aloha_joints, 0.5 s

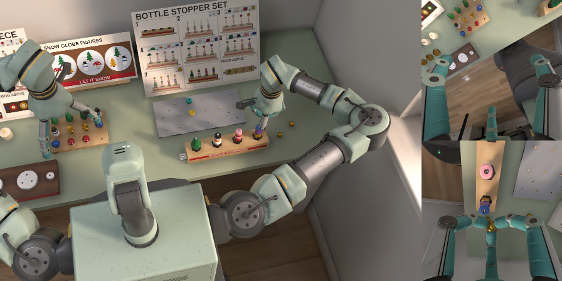R joints 114 72 -121 114 -115 95 -146, 406 -406 132, 0 0 -100, 92 -40 0, 13, tips 0 -15 132, 12 7 132, -13 7 131. L joints 119 38 -78 117 -103 131 -51, 351 152 375, 0 0 -100, 0 -100 0, 142, tips 0 82 147, 71 -41 147, -71 -41 147. Torso joints 352. Base. Camera -248 -54 1315, 45 -13 -88, -22 -98 3
[2.077, 0.659, -1.366, 2.049, -1.792, 2.282, -0.891, 1.00, 0.000, 0.082, 0.147, 0.071, -0.041, 0.147, -0.071, -0.041, 0.147, 1.989, 1.260, -2.108, 1.989, -2.015, 1.665, -2.545, 0.09, 0.000, -0.015, 0.132, 0.012, 0.007, 0.132, -0.013, 0.007, 0.131, 0.352, 0.000, 0.000, 0.000]

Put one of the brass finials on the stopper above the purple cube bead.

[2.078, 0.658, -1.367, 2.047, -1.793, 2.282, -0.892, 1.00, 0.000, 0.082, 0.147, 0.071, -0.041, 0.147, -0.071, -0.041, 0.147, 2.031, 1.274, -2.118, 2.075, -2.021, 1.693, -2.825, 0.00, 0.000, -0.012, 0.130, 0.007, 0.004, 0.129, -0.008, 0.003, 0.128, 0.352, 0.000, 0.000, 0.000]
